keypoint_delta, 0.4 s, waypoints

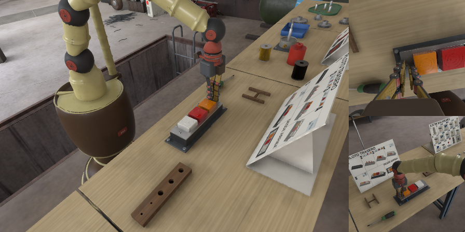R 110 564 765, 1 100 0, -74 1 -67, 8. Base. Camera 628, -5 65 76, 100 8 0

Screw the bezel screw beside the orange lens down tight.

R502501501497500490501500511 B500500500
